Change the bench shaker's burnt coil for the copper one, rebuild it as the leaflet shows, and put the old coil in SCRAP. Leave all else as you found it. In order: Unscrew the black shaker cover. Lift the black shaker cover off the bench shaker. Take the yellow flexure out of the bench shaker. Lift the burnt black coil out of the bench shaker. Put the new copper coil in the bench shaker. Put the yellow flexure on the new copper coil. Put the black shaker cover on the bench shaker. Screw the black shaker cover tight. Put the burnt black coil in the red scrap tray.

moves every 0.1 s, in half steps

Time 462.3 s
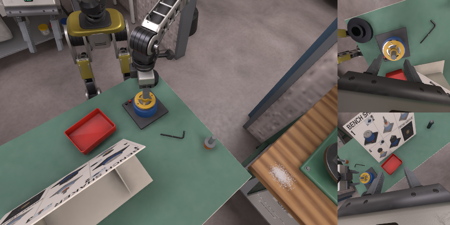C561 R426607352511582444402499479056e350579387 L489653357500600500519500402058e518590422

hold
hold
L502520500
L502542500
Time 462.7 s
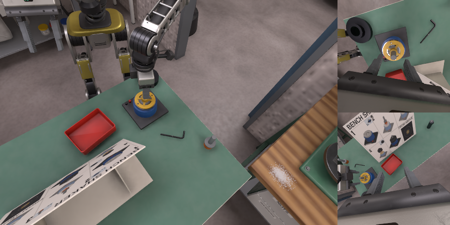C561 R426607352512582444402500479056e350579387 L489654357500600500519500402058e518591422

L502554500
L500554500500498500486
L500542500
L498528502
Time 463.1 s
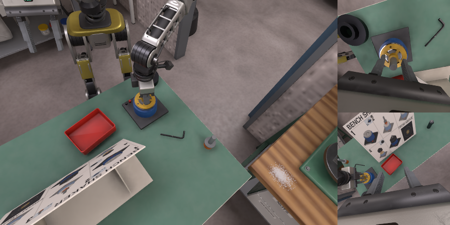C561 R426607352512582444402500479056e350580387 L489665357500600500520500402044e519596421

L500516500
hold
L500500500
L498498500500502500460
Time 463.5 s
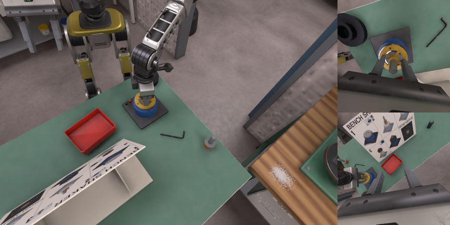C561 R426607352512582444402500479056e350580387 L489667357500600500520500402044e519597421

L500498500500500500460e496492500
L500498500500500500465
L500500500
hold
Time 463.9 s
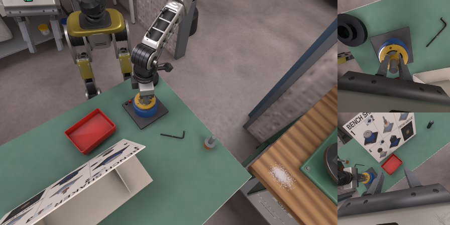C561 R426607352511582444402500479056e350580387 L489667357500600500519500402026e519596421

hold
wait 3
L500480500
L500460500
L500440500
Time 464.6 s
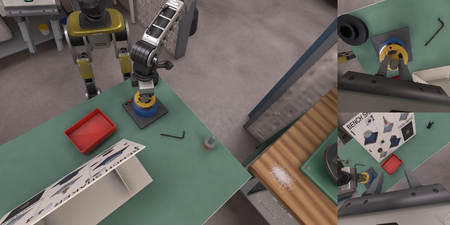C561 R426607352511582444402500479056e350580387 L489663357500600500519500402026e519595421

L504428500
L518424496
L535432493
L565464486e507492509
